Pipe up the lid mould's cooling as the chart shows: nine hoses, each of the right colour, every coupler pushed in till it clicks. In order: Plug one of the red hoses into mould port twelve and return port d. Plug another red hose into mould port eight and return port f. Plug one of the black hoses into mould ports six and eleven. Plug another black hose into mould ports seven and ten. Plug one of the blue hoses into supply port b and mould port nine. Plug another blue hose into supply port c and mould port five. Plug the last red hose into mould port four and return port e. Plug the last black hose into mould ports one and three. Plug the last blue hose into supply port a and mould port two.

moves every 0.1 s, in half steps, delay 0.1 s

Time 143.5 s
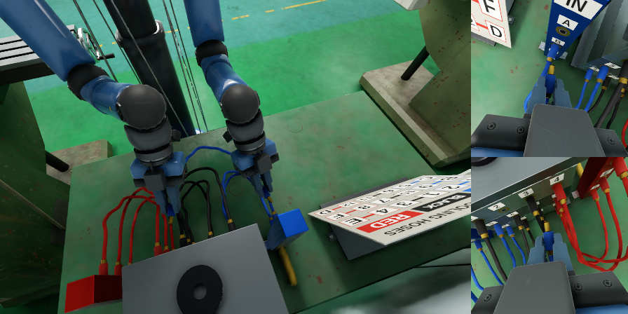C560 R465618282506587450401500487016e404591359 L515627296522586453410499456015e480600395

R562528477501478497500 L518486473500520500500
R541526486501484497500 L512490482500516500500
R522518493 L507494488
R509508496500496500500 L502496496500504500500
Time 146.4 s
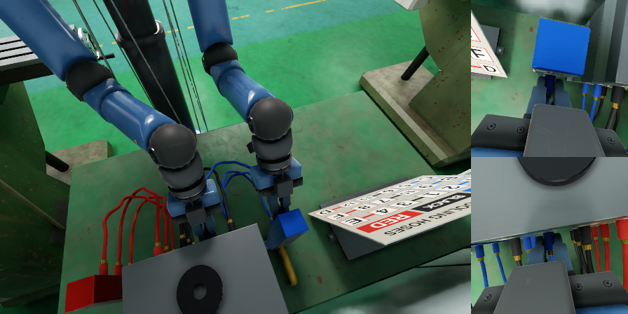C560 R480625271515587453404501471016e411584352 L521624284515586452404501471015e485595385

R496498508
R496498508
hold
R497498509501500502514 L497498509500500500514
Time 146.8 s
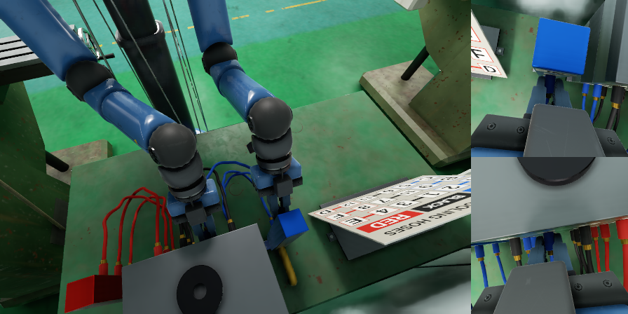C560 R480625271515587452404501471016e411584352 L521624284515586451404500471015e485595385

L497498509
hold
hold
hold
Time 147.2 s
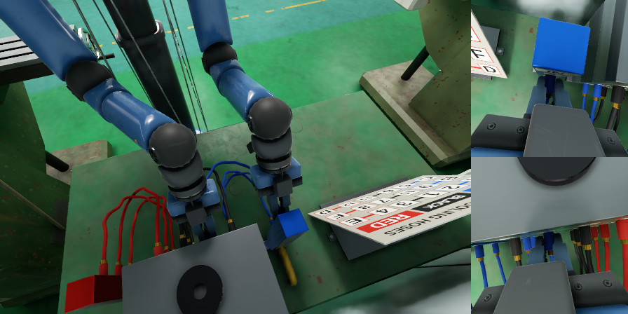C560 R480625271515587453404500471022e411584352 L521624284515586451404501471019e484596385

hold
R498498501 L499498503
R498492504 L499492503
R494484509 L497482509
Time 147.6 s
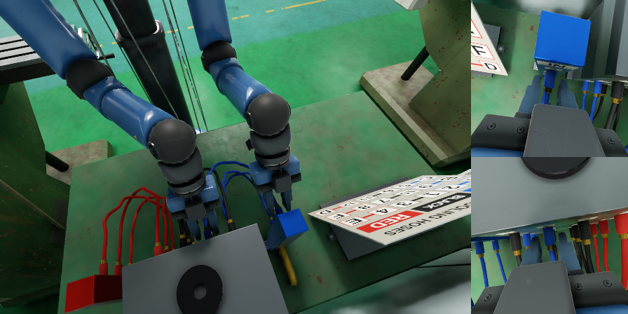C560 R479624273515587453404500471030e411584353 L520624286515586451404500471029e484596386

R479472519500498500500 L492470524500502500500
R458464531500496500500 L485464539500504500500
R434466538500496500500 L480466552500506500500
R415472539500494500500 L477472559500508500500
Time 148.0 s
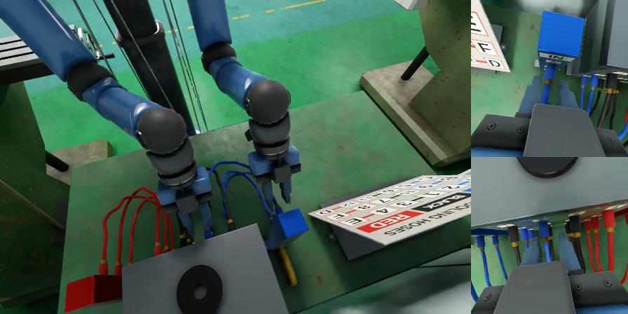C560 R473618277516587453405500469030e404590357 L518617291514586451404500473029e483598391

R407478537500492500500 L477480559501510502500
R403482535500492500540 L479482558503510501540
R401484536500492500540 L479482558503510501540
R401482536501490502540 L477482559501510502540
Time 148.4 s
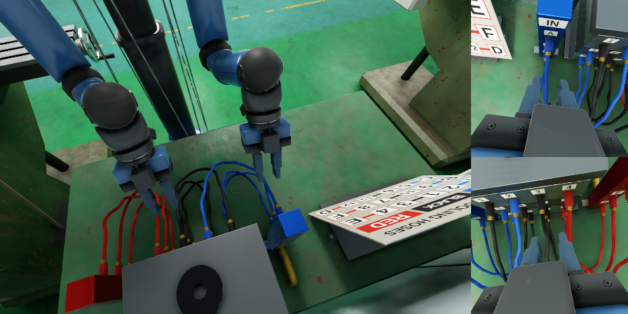C560 R452613286519587454407501463030e390598366 L513612305510586451402500480030e480601400

R399482537499492503540 L477482562500510500540
R402482538498492501540 L478482561500510500540
R414484534500492500540 L481484554501510502529
R429486527501494502533 L485486542501508502500
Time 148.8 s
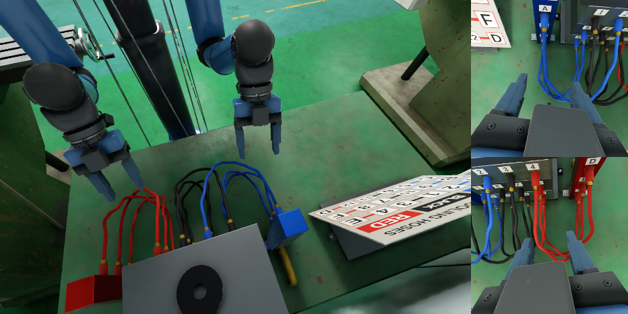C560 R431609294522586455410500457068e378602376 L509608318506586450401500488069e477603408

R454492514 L491492526
R479498505 L498498511502502499500
R493500500500500500500 L499500503
L500500500
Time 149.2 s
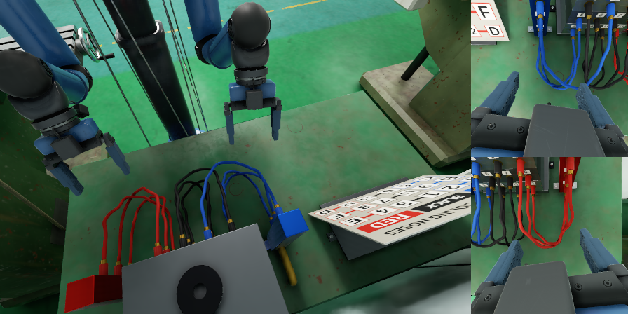C560 R422607298522587456411500455094e375603379 L507607323505587450400500491094e476603411

hold
hold
hold
hold
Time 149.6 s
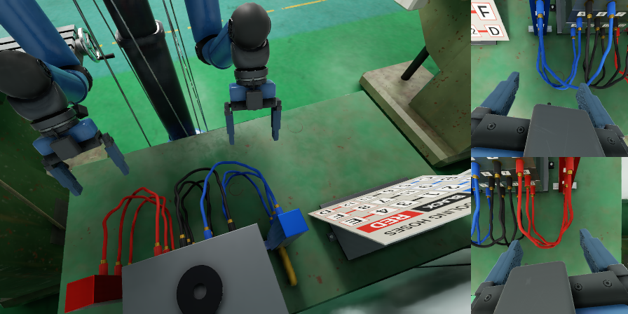C560 R422607297523587455411500455094e375603379 L507607323505587450400500491094e476603411

hold
hold
hold
hold
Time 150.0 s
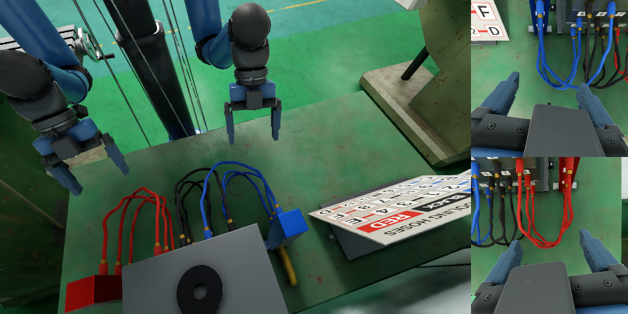C560 R422607297523587455411500455094e375603379 L507607323505587450400500491094e476603411

hold
hold
hold
hold
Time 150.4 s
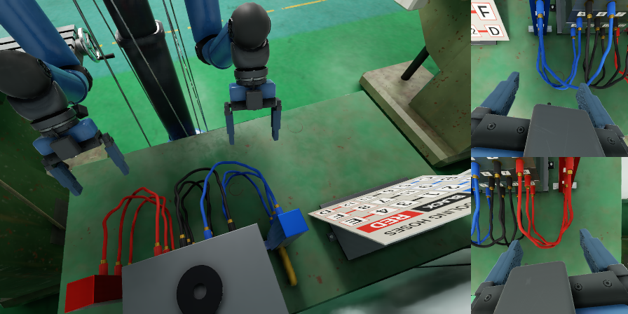C560 R422607297523587455411500455094e375603379 L507607323505587450400500491094e476603411

done
